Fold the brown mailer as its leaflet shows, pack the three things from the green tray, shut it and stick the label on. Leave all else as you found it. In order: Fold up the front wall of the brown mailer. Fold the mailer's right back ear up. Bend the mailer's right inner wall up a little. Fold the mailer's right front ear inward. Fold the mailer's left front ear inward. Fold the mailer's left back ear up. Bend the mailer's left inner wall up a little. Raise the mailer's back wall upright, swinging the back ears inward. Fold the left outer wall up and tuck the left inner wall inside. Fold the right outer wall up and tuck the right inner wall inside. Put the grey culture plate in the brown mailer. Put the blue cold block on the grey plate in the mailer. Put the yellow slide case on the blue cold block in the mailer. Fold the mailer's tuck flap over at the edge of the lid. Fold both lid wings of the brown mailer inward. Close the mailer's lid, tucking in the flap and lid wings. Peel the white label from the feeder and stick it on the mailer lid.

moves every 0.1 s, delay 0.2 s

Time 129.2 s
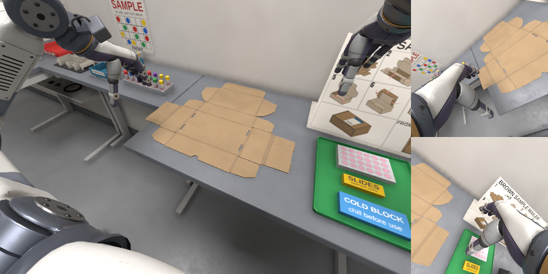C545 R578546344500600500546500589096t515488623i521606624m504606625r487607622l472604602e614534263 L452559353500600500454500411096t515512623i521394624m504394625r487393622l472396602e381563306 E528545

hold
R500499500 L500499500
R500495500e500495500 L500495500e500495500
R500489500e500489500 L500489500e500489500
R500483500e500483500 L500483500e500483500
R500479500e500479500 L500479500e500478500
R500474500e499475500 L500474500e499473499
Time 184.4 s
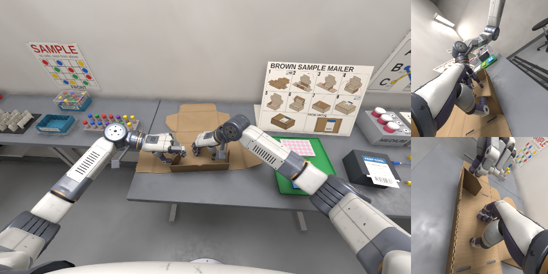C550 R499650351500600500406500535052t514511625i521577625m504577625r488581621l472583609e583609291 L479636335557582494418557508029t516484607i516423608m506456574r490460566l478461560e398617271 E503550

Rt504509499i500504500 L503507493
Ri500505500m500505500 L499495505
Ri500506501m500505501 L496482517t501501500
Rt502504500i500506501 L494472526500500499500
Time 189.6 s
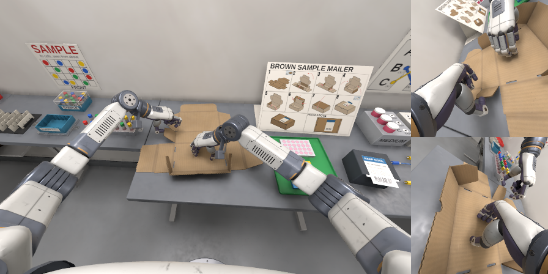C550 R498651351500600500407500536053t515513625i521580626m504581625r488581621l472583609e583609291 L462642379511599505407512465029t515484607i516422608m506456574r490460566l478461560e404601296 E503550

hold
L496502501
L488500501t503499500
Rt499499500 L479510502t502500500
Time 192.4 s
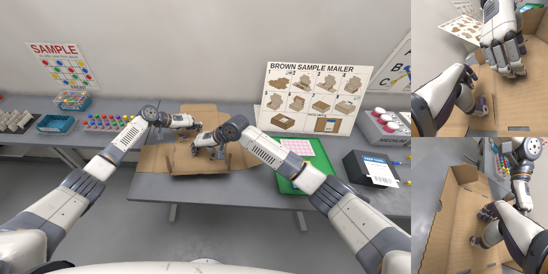C550 R498651351499600500407499535053t515512624i521580625m504581625r488581621l472583609e582609291 L486648379532594510410534472030t515484607i516422608m506456574r490460566l478461560e417610296 E503550

L461463493498499504500t501500500
Rt499503501 L453475488498499504500
L451487483498499504500
L451501477498499504500e461491474
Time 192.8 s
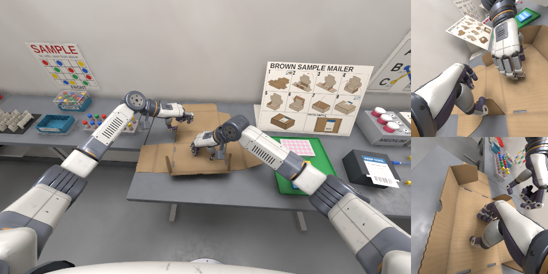C550 R498651351499600500407499535053t515512624i521580625m504581625r488581621l472583609e583609291 L472633376526596509409528470030t516484607i516422608m506456574r490460566l478461560e404604294 E503550

Rt499503500i501500500 L451510472497499504500
Ri500501500 L451516470497499505500
Ri500502500m500499500 L453517471498499505500
L458521474498499504500
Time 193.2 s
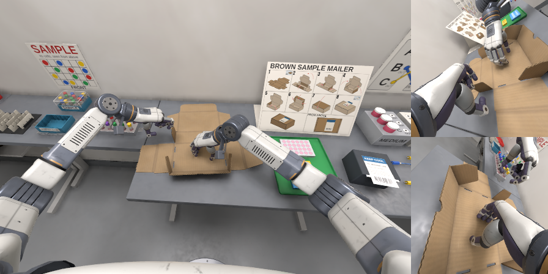C550 R498651351500600500406500535052t515513625i521578625m504581625r488581621l472583609e583609291 L452635365520598507408521468030t516484607i516422608m506456574r490460566l478461560e389601282 E503550

Ri500502500 L464526479498499504500
Rt499503500 L472533485498500504500
Ri500502500 L479537490498500505500
L489527496
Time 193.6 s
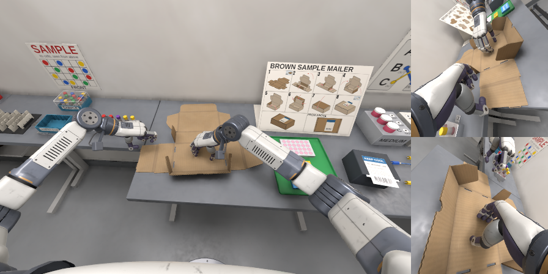C550 R498651351500600500406500535052t515513624i521579625m504581625r488581621l472583609e583609291 L437644355514599506407515466030t516484607i516422608m506456574r490460566l478461560e381599271 E503550

Rm500498500
Ri500503500 L500503502
hold
hold
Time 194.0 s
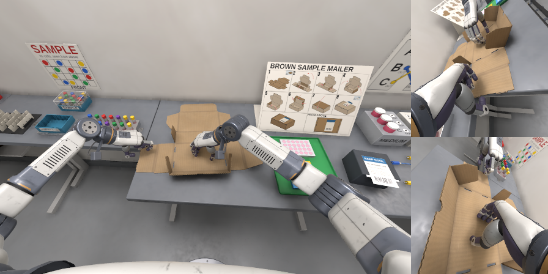C550 R498651351500600500406500535053t515513624i521581625m504581625r488581621l472583609e582609291 L434651354512599505407513466030t516484607i516422608m506456574r490460566l478461560e381600269 E503550

L504511502
L507519502
Rm500497500 L509518502
Ri500501500 L507508503
L506502503
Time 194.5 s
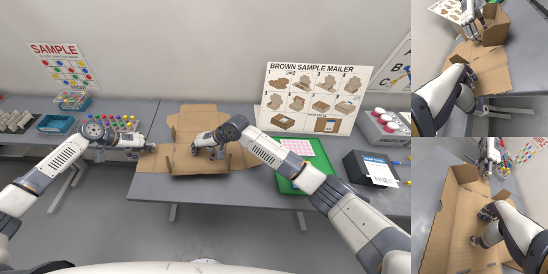C550 R498651351500600500406500535053t515513624i521581625m504581625r488581621l472583609e583609291 L436655354512599504407513466030t516484607i516422608m506456574r490460566l478461560e383603270 E503550

Rm500497501 L505500502
Ri500500501 L504495502
Rt499504500 L504490502
L505486502
